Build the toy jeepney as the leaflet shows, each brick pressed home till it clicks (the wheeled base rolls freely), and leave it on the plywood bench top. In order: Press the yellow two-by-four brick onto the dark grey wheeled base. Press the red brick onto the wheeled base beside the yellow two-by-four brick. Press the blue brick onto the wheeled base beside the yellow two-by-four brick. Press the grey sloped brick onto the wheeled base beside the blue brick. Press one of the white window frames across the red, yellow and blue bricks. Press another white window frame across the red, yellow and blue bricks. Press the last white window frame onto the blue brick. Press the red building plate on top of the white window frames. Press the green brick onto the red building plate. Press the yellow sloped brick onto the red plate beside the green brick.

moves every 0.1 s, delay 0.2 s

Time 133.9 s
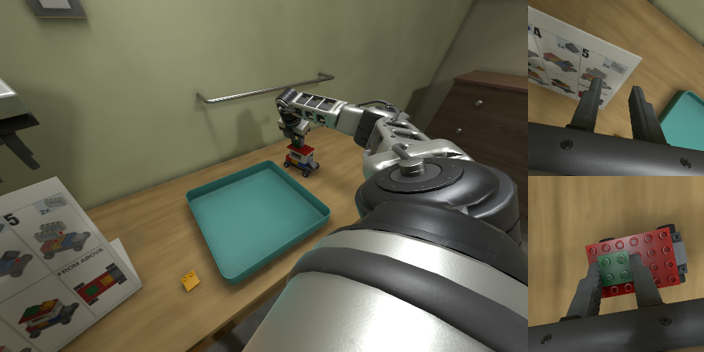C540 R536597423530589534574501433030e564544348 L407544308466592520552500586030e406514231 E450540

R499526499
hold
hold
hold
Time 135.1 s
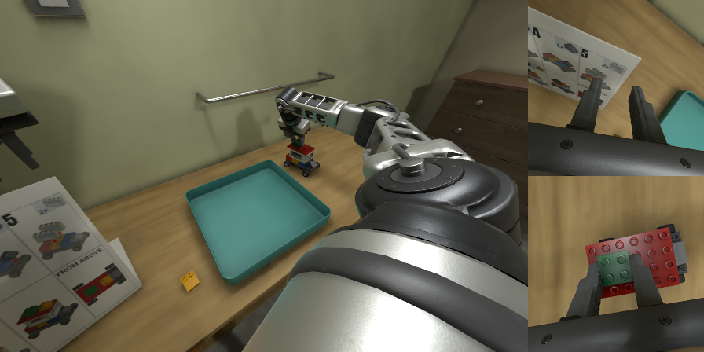C540 R536597422530589533574500433030e563544347 L407544308466592520552501586030e406514231 E450540

hold
hold
hold
R500499500
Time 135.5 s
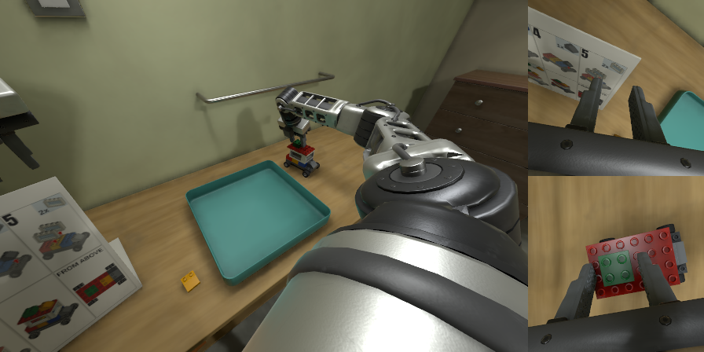C540 R536597422530589533574500433046e564544347 L407544308466592520552501586030e406514231 E450540

R500491500
R499481499
R497472497
R493468493500499500509
R485475486500494500500
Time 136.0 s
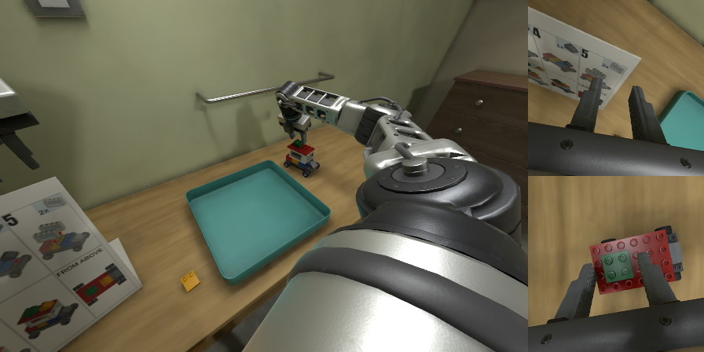C540 R536591422530589533574500433046e564543347 L407544308466592520552501586030e406514231 E450540

R477486478500489500500
R469494471499486500500
R463496466499485500500
R460496463499485500500
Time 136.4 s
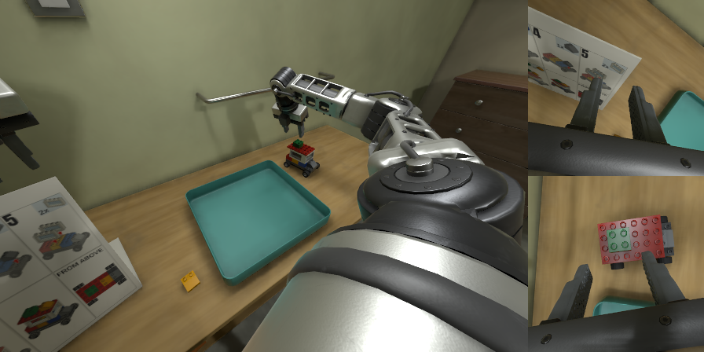C540 R528582415526589537581501442055e566540346 L407544308466592520552501586030e405514231 E450540

R460496462499485500500
R460497462499484500500
R461498461499485501500
R464500460499486501500
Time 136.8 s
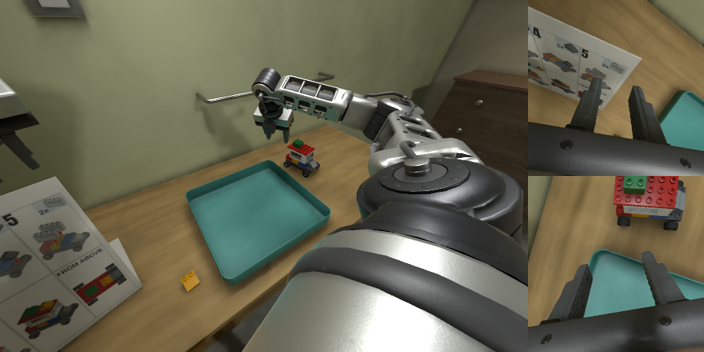C540 R511580398517590541592500462055e567540346 L407544308466592520552501586030e406514231 E450540

R466503458499486500500
R469508457499484500500
R472511457499483500500
R475513456499483500500e491507502
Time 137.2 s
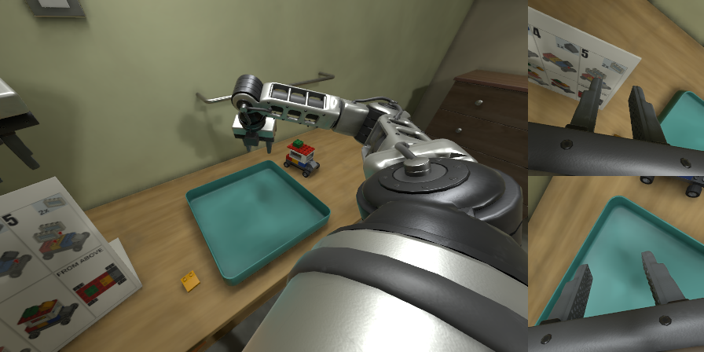C540 R496580380507590543599500484055e563543347 L407544308466592520552501586030e406514231 E450540

R476516454499484500500e488507503
R477517453499484500500
R477516453499484500500
R477517453499484500500
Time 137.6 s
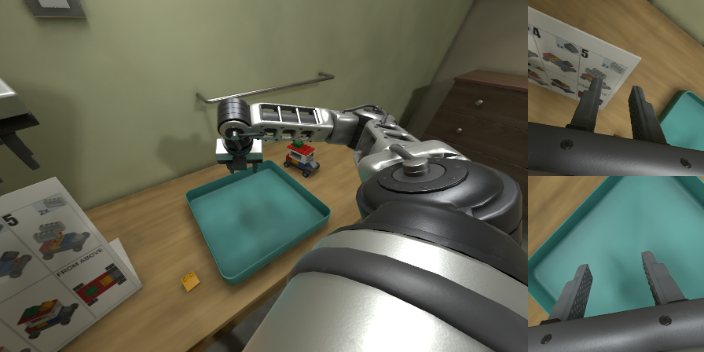C540 R485586360497590543600500509055e558546348 L407544308466592520552501586030e405514231 E450540

R477517453499485500500
R477517452499485500500
R477517452499484500500
R477516452499484500500e464514497
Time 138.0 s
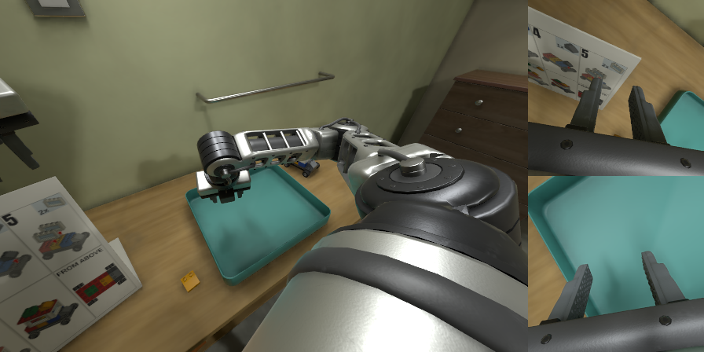C540 R475593339487591540595500532055e548553349 L407544308466592520552501586030e406514231 E450540

R477516452499484500500e461507497
R477516452499484500500e458502496
R478516453499485500500e457501494
R480514458500486500500e460501492
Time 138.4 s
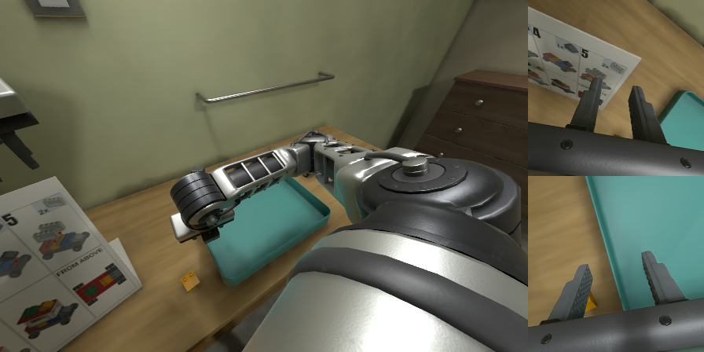C540 R466601318478591535584500554055e533560347 L407544308466592520552501586030e406514231 E450540

R483514464499488500500e468504490
R489514476499492500500
R495514488499496500500
R498509496
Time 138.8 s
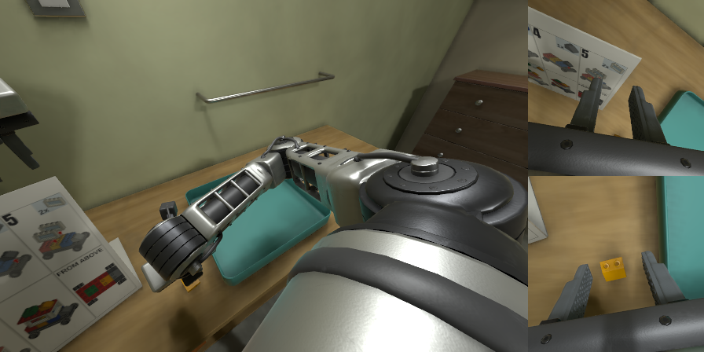C540 R458607301472591530572500569055e516561344 L407544308466592520552501586030e406514231 E450540

hold
hold
hold
R500507501
R501514500500501500500
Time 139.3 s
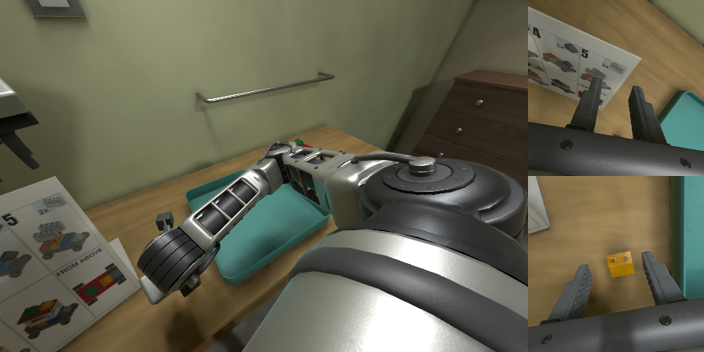C540 R457610299471591529571500571055e514563342 L407544308466592520552501586030e406514231 E450540

R501518500
R500518500500501500500
R500516500
R500514500
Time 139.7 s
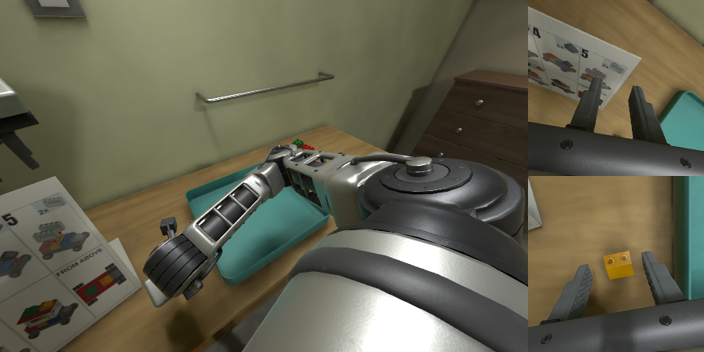C540 R457615299472591529572500570055e515565341 L407544308466592520552501586030e406514231 E450540

R500508500
hold
hold
R500500500500500500460
